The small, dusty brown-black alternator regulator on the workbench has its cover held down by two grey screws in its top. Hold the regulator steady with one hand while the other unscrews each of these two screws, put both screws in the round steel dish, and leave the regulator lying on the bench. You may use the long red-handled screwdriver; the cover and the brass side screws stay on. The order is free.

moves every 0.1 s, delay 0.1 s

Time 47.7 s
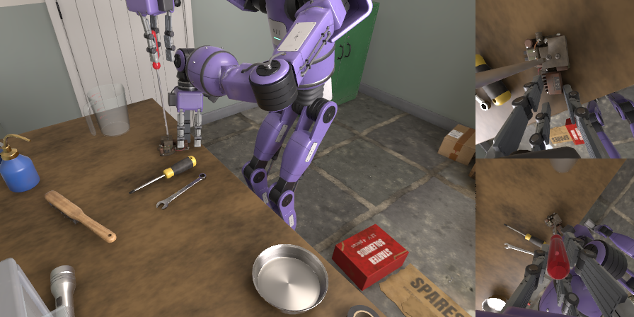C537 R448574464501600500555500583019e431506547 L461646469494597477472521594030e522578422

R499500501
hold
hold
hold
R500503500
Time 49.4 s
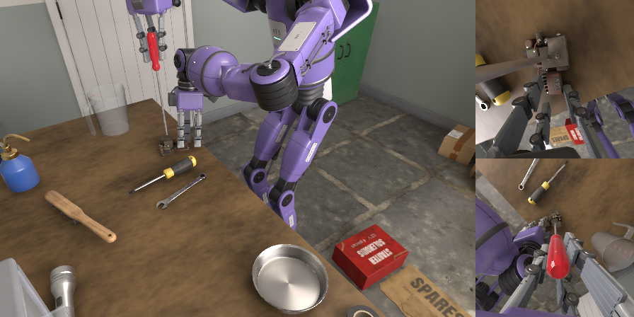C537 R446575469500600499405500530019e425516551 L461646469494597477472520594030e522578422

R494503500500444500500e497511499
R494503498500444499500e497512498
R494503497501444499500e498511496
R496503496501444500500e499510494
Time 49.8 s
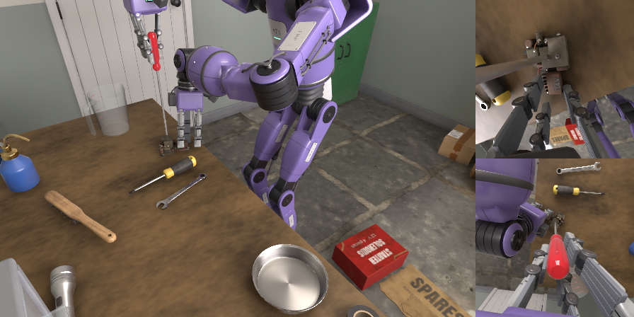C537 R443575469501600499421501439019e423521551 L461646469494597477472520594030e522578422

R497503495500444500500e500508493
R498503495500444500500
R499503495500444500500
R500503494500444500500
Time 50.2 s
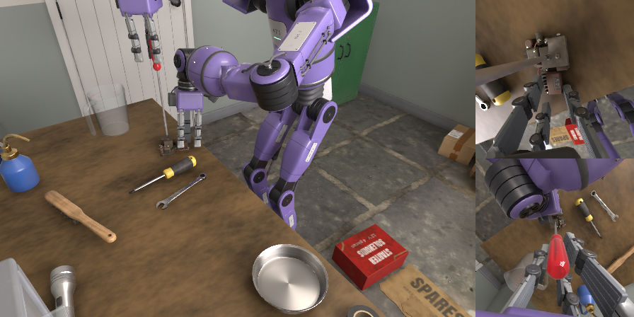C537 R441575466501600500494500400019e423524549 L461646469494597477472520594030e522578422

R501503494500444500500
R503503495500444500500
R504502496500448500500
R502499498500468500500
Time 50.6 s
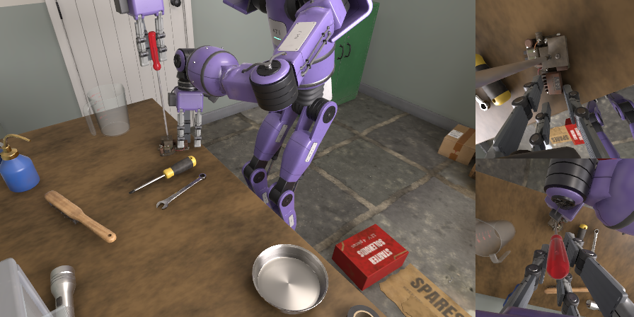C537 R442575464501600501571500430019e424528545 L461646469494597477472520594030e522578422

R500496500500493500500
R499496502500522500500e500493504
R497498504500544500500e500490506
R496499505500553501500
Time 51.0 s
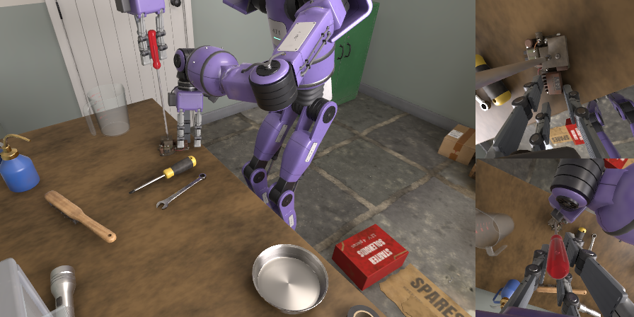C537 R442574464501600501566500425019e424528544 L461646469494597477472521594030e522578422

R498499506500555500500
R500500506501555500500
R500499506501555500500
R501499506500555500500
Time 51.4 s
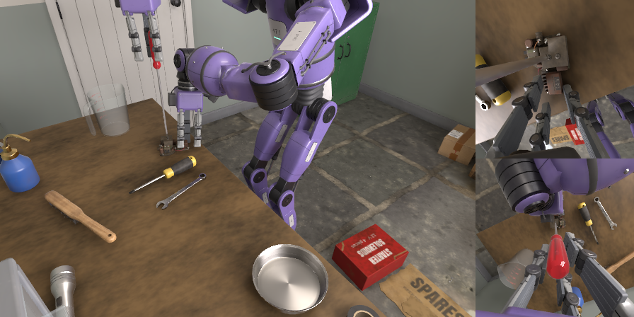C537 R441574466501600501498501400019e424525548 L461646469494597477472521594030e522578422

R503500506500555500500e500491507
R504500505501555500500e502487505
R505500504501555500500
R506499502500555500500
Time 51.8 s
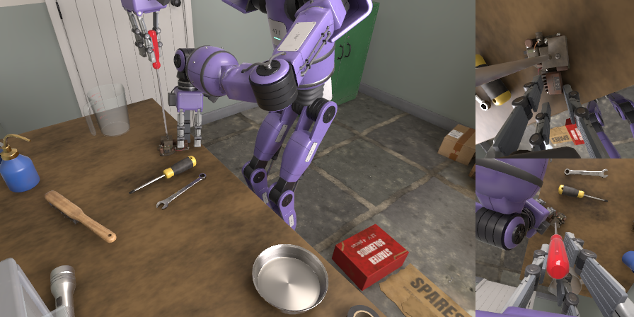C537 R443574469501600501417501444019e424520551 L461646469494597477472521594030e522578422

R506500501500555500500
R506500500500555500500
R506499499500556500500
R505499497501556500500e506486497
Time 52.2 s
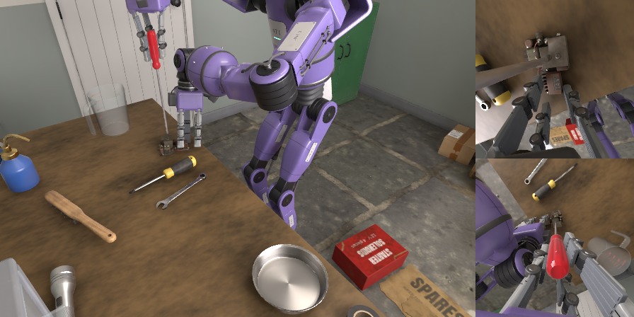C537 R445574470501600500401501516019e425517551 L461646469494597477472521594030e522578422

R505500496501555500500
R504500495500555501500
R503499495500555501500
R502500495500555500500
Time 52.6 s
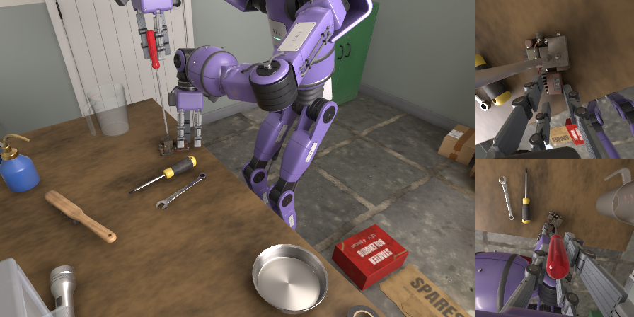C537 R448574468500600500457500590019e427511550 L461646469494597477472521594030e522578422

R501500493500555500500
R499500494501555500500e508487495
R498499495500551501500
R499499497500532501500
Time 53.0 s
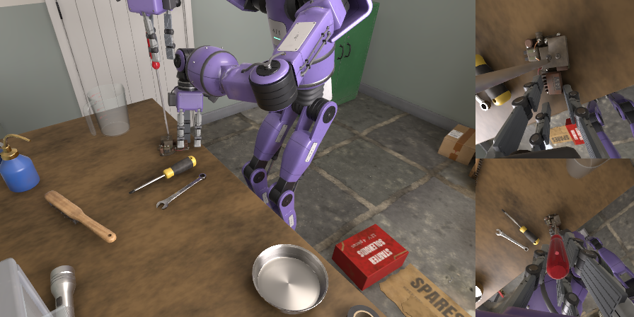C537 R447574465501600501539499592019e430507547 L461646469494597477472521594030e522578422

hold
hold
R499500500500500500500
hold
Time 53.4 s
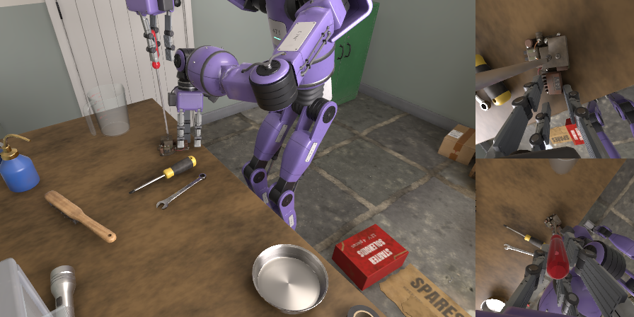C537 R447574465500600501555499583019e431505547 L461646469494597477472521594030e522578422

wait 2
R499499500
hold
R500500500
hold
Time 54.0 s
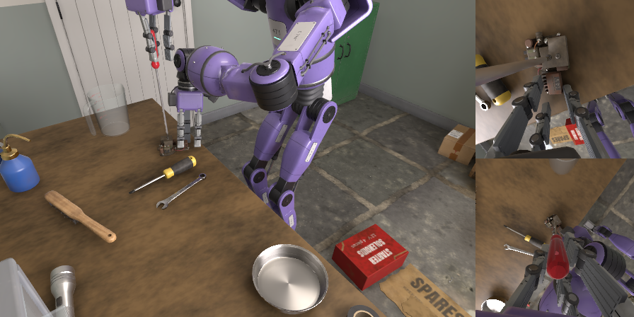C537 R447574465500600501555499583019e431505547 L461646469494597477472521594030e522578422

hold
R500503500
R500506500500496500500
R501505502500477500500
R502503505500456500500
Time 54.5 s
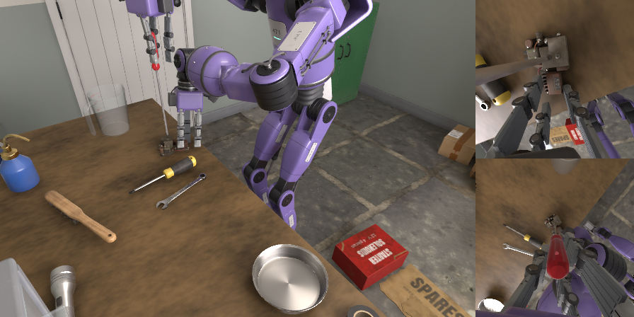C537 R447575465500600501549499587019e431505546 L461646469494597477472521594030e522578422

R501503507499446500500
R500503507500444499500
R498503506500444499500e493512505
R497503506500444499500e494509507
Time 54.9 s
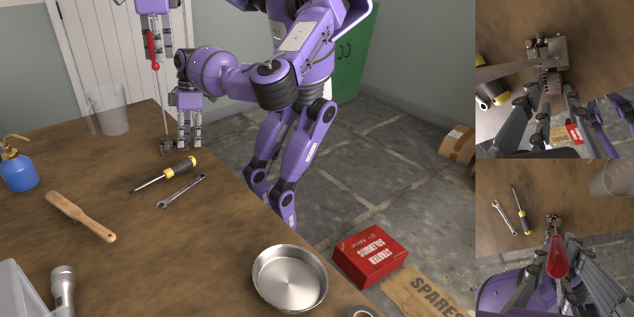C537 R448575467499600500470500596019e428510549 L461646469494597477472520594030e522578422

R496503506500444499500
R496503505500444500500
R495503504501444500500
R494503502501444500500
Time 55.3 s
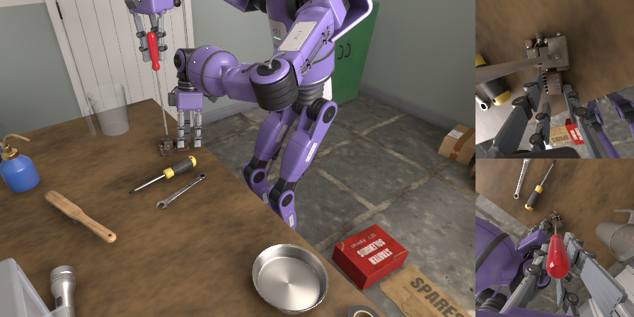C537 R446575469500600499413501550019e425514551 L461646469494597477472520594030e522578422

R493503501501445500500
R493503500500445500500
R493503499500444500500e498508498
R494503497500444500500
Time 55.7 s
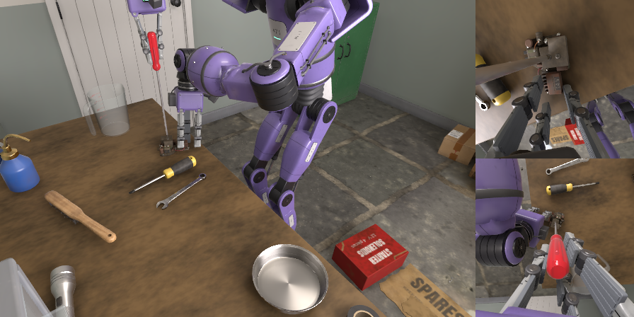C537 R443575469501600499410501457019e424520552 L461646469494597477472520594030e522578422

R496503496500444500500
R497503495500444500500
R498503494500444500500
R498503494500444500500
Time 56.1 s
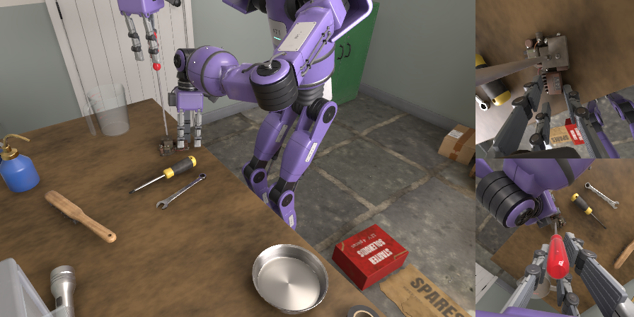C537 R441575467502600500473501404019e423524549 L461646469494597477472520594030e522578422

R500503494500444500500e501506493
R501503495500444500500e502503492
R503503495500444500500
R504502496500448501500
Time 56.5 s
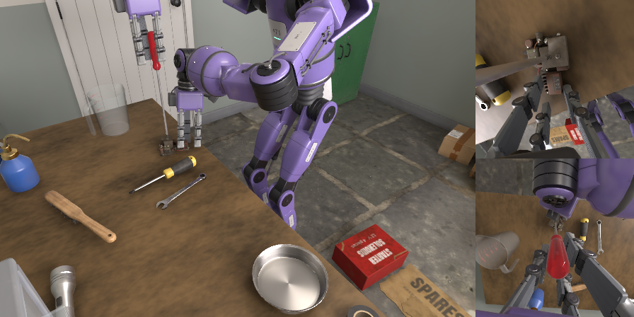C537 R442575464502600501555500417019e424526546 L461646469494597477472520594030e522578422

R502499498500468501500
R500496500500493500500
R498495502500522500500
R496497504500544500500
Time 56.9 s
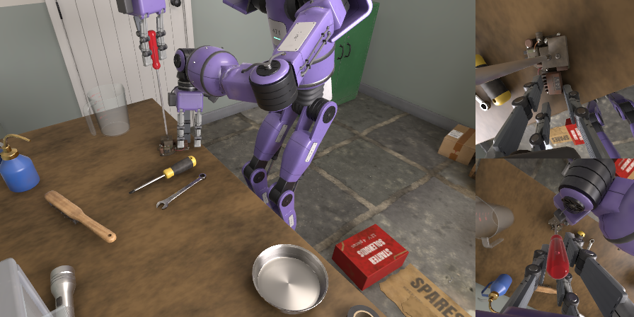C537 R443574464501600501581500442019e424528544 L461646469494597477472521594030e522578422

R497500505500553500500
R498500506501555500500
R500500506501555500500e500490508
R501500506500555500500
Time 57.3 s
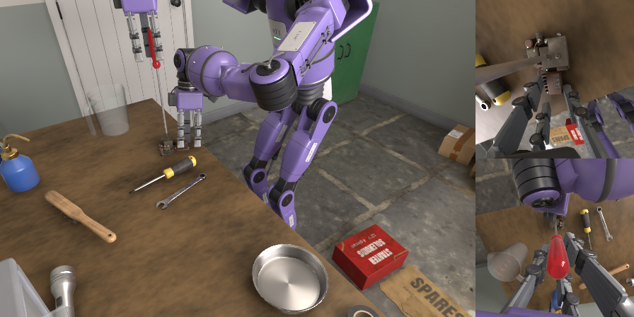C537 R441574466501600501509501400019e424525547 L461646469494597477472521594030e522578422

R502499506500555500500
R503500506501555500500
R503500504501555500500
R504499503500555500500e502488505
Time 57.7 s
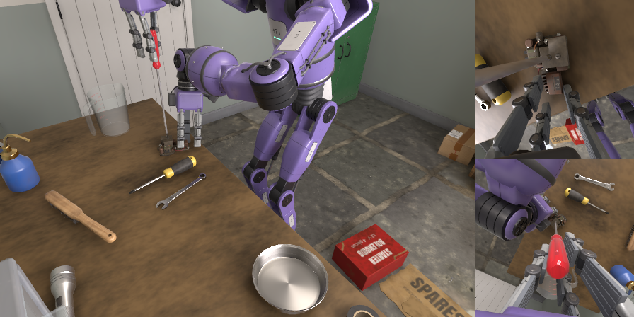C537 R442574469501600500430501428019e424522550 L461646469494597477472521594030e522578422

R506499503500555500500
R506499502501555500500
R506500500501556500500
R506500498500556501500
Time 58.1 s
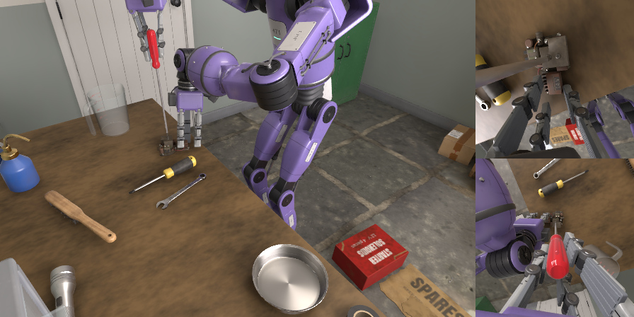C537 R445573470501600500400501505019e425517552 L461646469494597477472521594030e522578422

R506500497500555501500e505488498
R505500497500555500500e506486498
R504499495500555500500
R503499494500555500500
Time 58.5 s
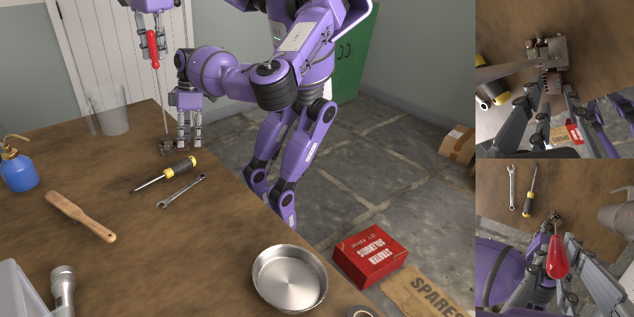C537 R447574469500600500431500572019e427512551 L461646469494597477472521594030e522578422

R501500494500555500500
R500500494500555500500
R499500494500555501500e508487495
R498499495501552501500e509486494
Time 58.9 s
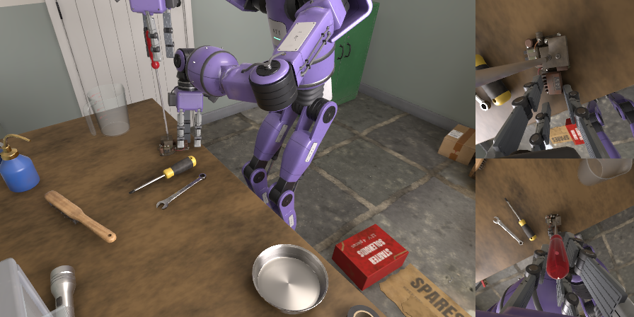C537 R448574465500600500519500598019e429508548 L461646469494597477472521594030e522578422

R499499497500532500500
R500500499500510500500
hold
R500500500500500500500
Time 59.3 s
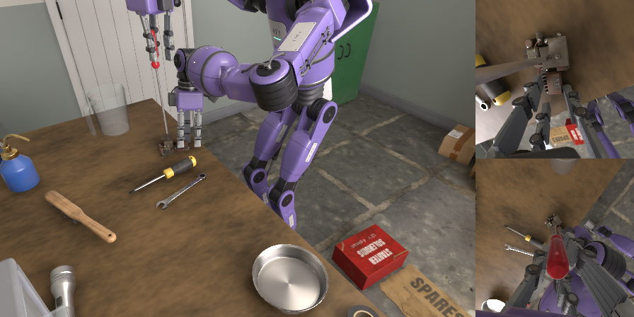C537 R447574464500600501556500583019e432504547 L461646469494597477472521594030e522578422

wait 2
R500503500
R500506501500496500500
R501505503500476500500
R501503505500455500500
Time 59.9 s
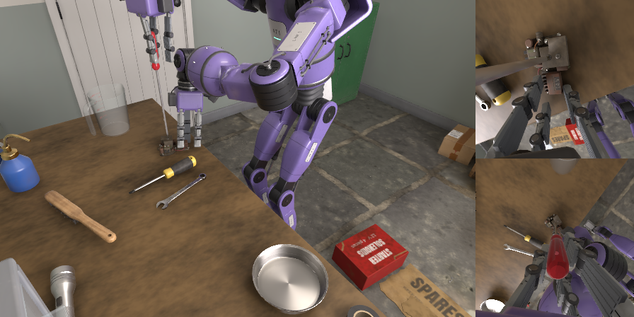C537 R447575465500600501554500584019e431505547 L461646469494597477472521594030e522578422

R500503506500446500500
R499503506500445499500
R498503506500445499500e493512505
R498503506500444499500e494510506
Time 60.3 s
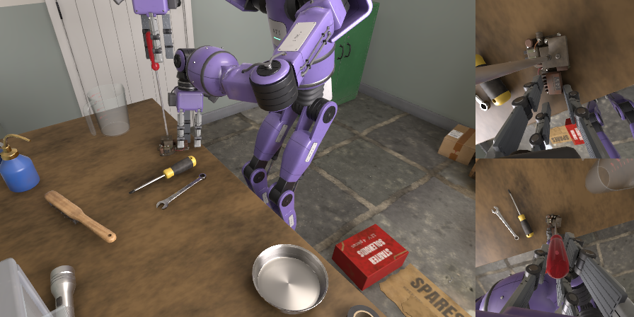C537 R447575467500600500481500598019e428510549 L461646469494597477472520594030e522578422

R497503506500444500500
R495503505500444500500
R494503503501444499500
R493503502501444500500
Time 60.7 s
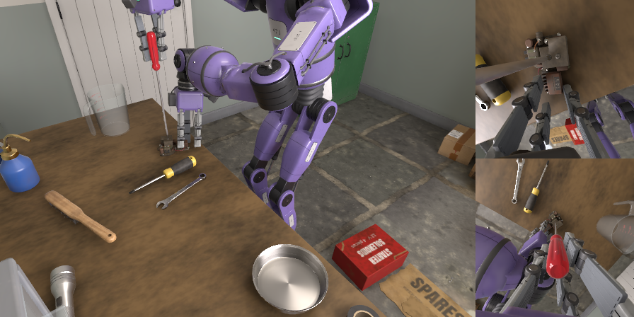C537 R446575469500600499413501550019e426514552 L461646469494597477472520594030e522578422

R494503501500444500500
R493503500500444500500e497509499
R493503499500444500500e498508497
R494503497500444500500e499509494
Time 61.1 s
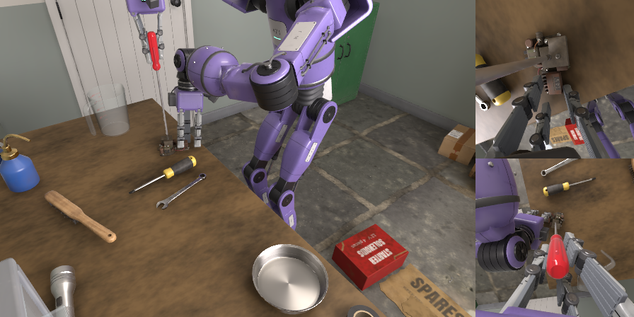C537 R443575469502600499406501467019e424519552 L461646469494597477472520594030e522578422

R495503496500444500500
R496503495500444500500
R498503495500444501500
R499503494500444501500
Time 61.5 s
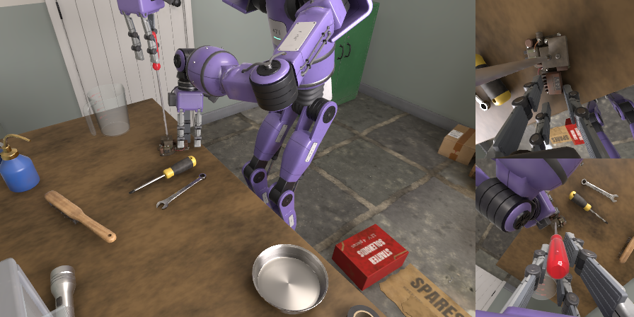C537 R441575467502600500463501407019e423523549 L461646469494597477472520594030e522578422

R500503494500444500500
R501503494500444500500e501506493
R502503495500444500500e501505494
R504502496500448500500e501506494
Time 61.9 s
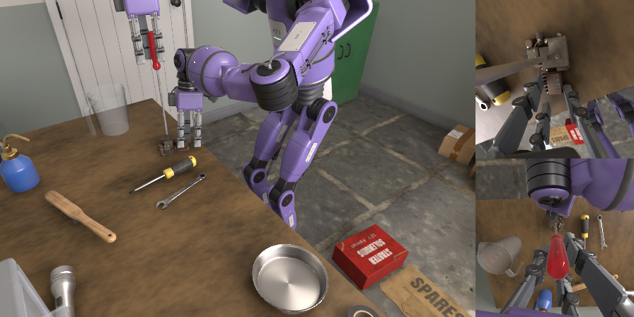C537 R441575465501600501536500407019e424526546 L461646469494597477472520594030e522578422

R502499498500468500500e501502496
R500496500500493500500
R498495502500522500500
R497497504500545501500
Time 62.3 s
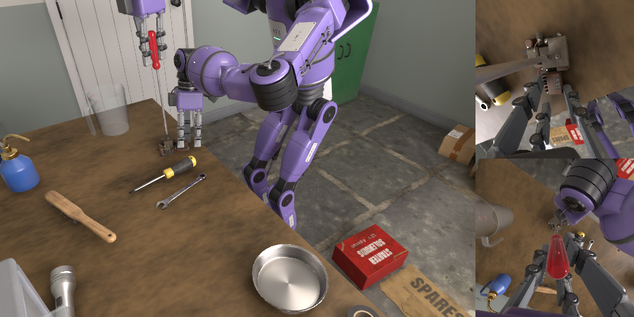C537 R442574464501600501582500442019e424527544 L461646469494597477472521594030e522578422

R497500505501553500500
R498500506501554500500
R499500506500555500500e499492509
R500499506500555500500e500489509
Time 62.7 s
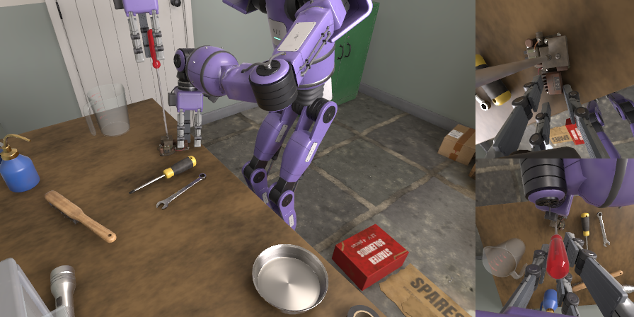C537 R441573466501600501519501402019e424525547 L461646469494597477472521594030e522578422

R502499506500555500500
R503500505501555500500
R504500504501555500500
R505500503500556500500
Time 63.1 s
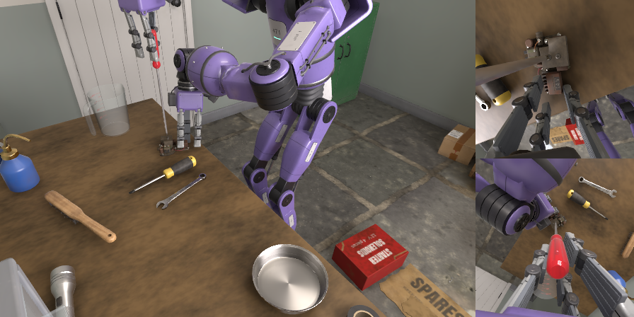C537 R442573468502600500439501421019e424521550 L461646469494597477472521594030e522578422

R506500503500556500500e502489504
R506499502501555500500e504486502
R506499500501555500500
R506499498500555501500
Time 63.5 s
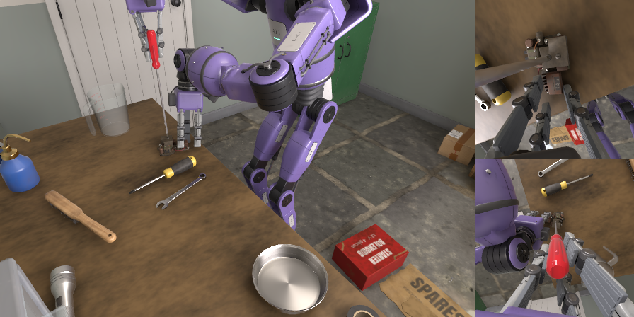C537 R444574470501600500400501495019e425516552 L461646469494597477472521594030e522578422

R505501497500555500500
R505500497500555500500
R504500496500555500500e507486496
R503499494500555501500
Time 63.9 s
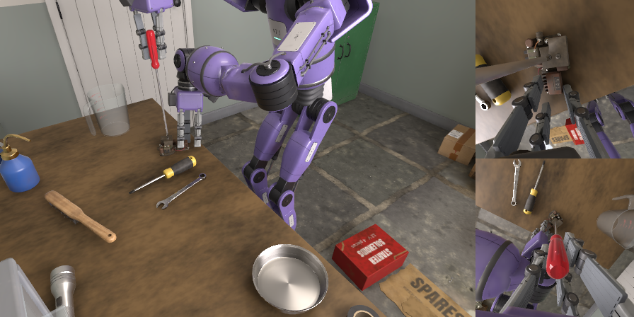C537 R446573469501600500423501564019e427512551 L461646469494597477472521594030e522578422

R501499494500556501500
R500500494500555500500
R499500494500555500500
R498499495500551500500
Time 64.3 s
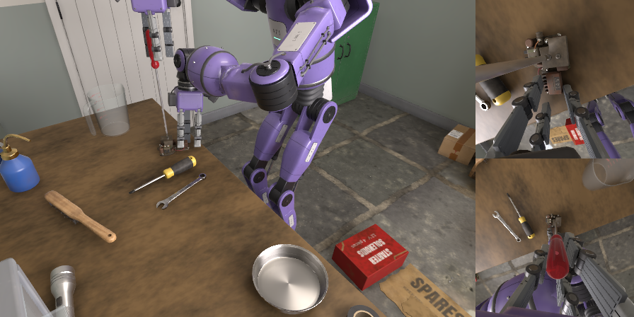C537 R448573466500600500509500600019e430506548 L461646469494597477472521594030e522578422

R499499497500531500500
R500500499500511500500
hold
hold
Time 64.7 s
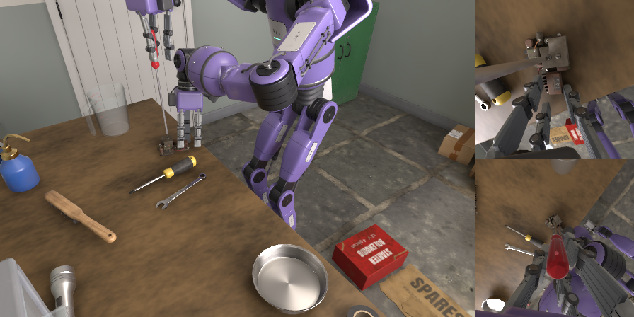C537 R447573464500600500556500583019e432504547 L461646469494597477472521594030e522578422

R500503500
R500506501501496500500
R501505503501476500500
R502503505500455500500e495507504
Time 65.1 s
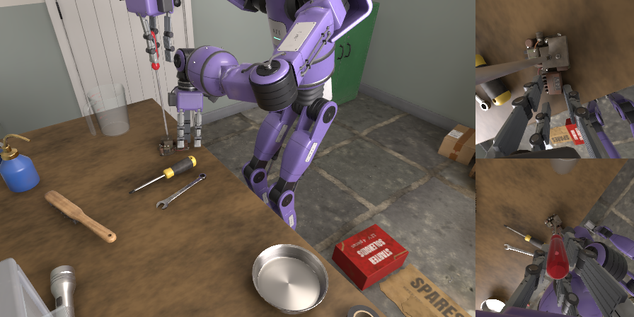C537 R447575464500600500554500584019e431505547 L461646469494597477472521594030e522578422

R501503507500446500500e494508506
R499503507500444500500
R497503506500444499500
R497503506501444499500
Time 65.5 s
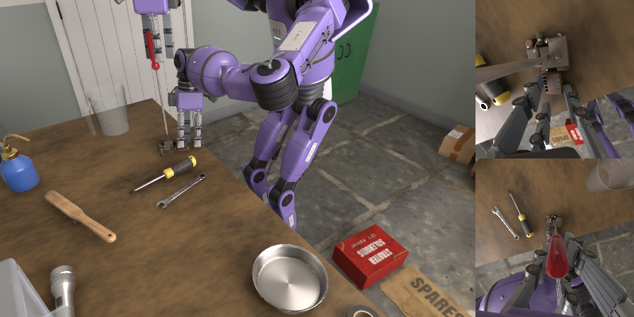C537 R448575467499600499481501598019e429508549 L461646469494597477472520594030e522578422

R496503506501444500500
R495503505500444500500
R494503504500445500500e495510504
R493503502501445500500e496510501
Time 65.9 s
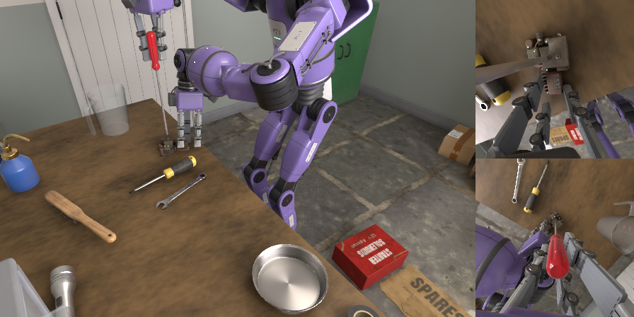C537 R446574469500600499413501549019e426514552 L461646469494597477472520594030e522578422

R493503501501444500500e496512499
R493503500500444500500e497511498
R494503498500444500500e498510497
R495503497500444500500
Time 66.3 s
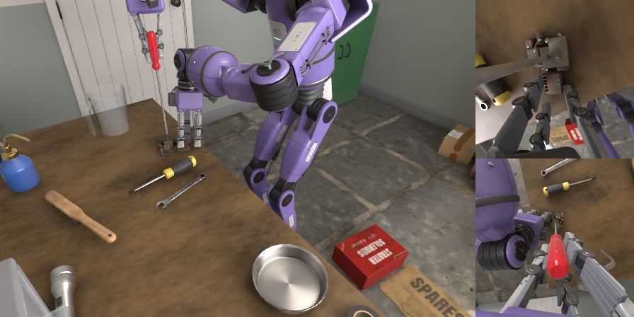C537 R443574469502600499406501467019e424518552 L461646469494597477472520594030e522578422

R496503496500444500500
R496503495500444500500
R497503495500444500500
R498503495500444500500
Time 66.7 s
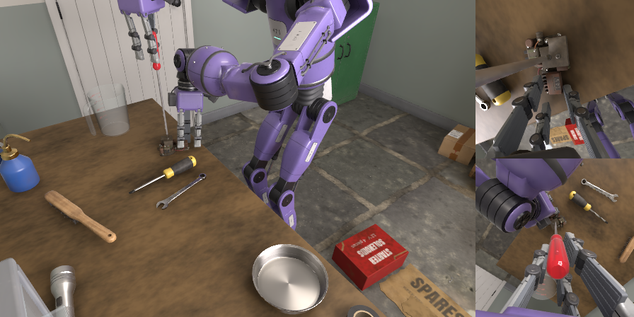C537 R442574468502600500453501412019e423523549 L461646469494597477472520594030e522578422

R500503494500444500500e501505492
R502503494500444500500
R503503495500444500500
R503502496500448500500
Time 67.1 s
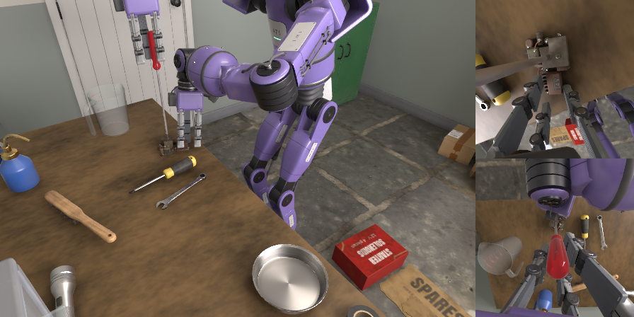C537 R442574465502600501546500411019e424526546 L461646469494597477472520594030e522578422

R501499498500468500500
R500496500500493500500
R498495502500521501500
R497497504500544501500
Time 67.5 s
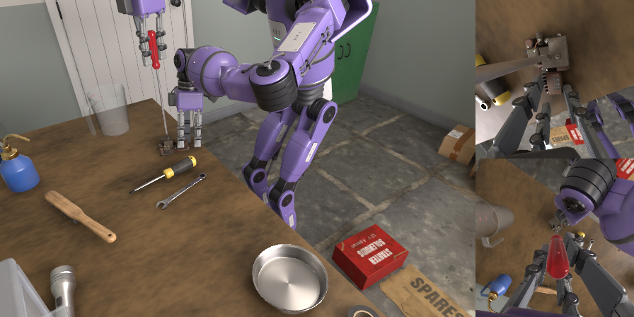C537 R442574464501600502581500442019e424527544 L461646469494597477472521594030e522578422

R497500505500554500500e499492508
R497500506500555500500e499492509
R499499506500555500500e500491507
R501500506500555500500e500491508
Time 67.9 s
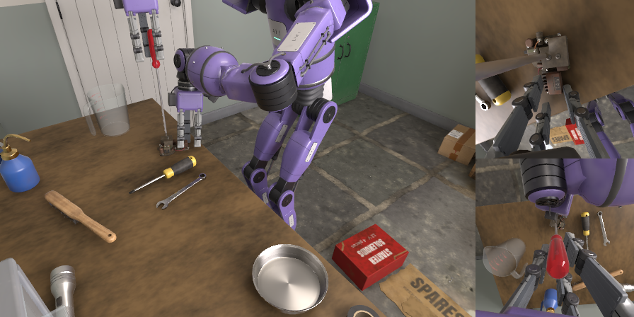C537 R441573466501600501519501402019e424524547 L461646469494597477472521594030e522578422

R502500506500555500500e500492507
R503500505501555500500e500493507
R504499505501555500500e501491505
R505500504500555500500e502489504
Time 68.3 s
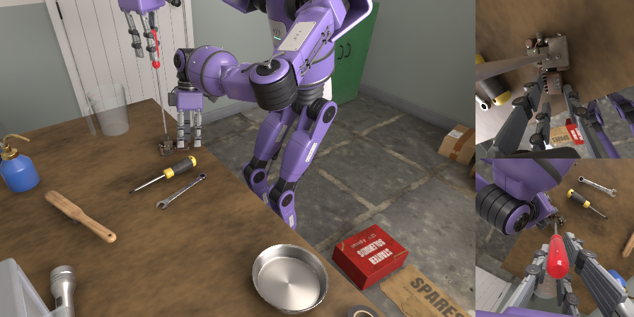C537 R442573468501600500447501415019e424520550 L461646469494597477472521594030e522578422

R506499502500555500500
R506499501500555500500
R506500500500555500500
R506500499500556500500
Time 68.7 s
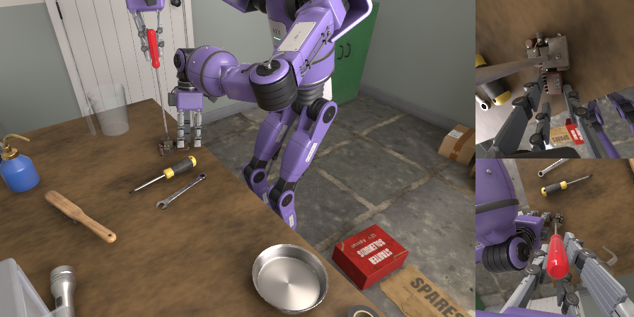C537 R444573470501600500400501495019e425516552 L461646469494597477472521594030e522578422

R505500498501556500500e506487497
R505499496501555500500e507486496
R504499495500555501500e507487495
R503501495500555501500e507488494
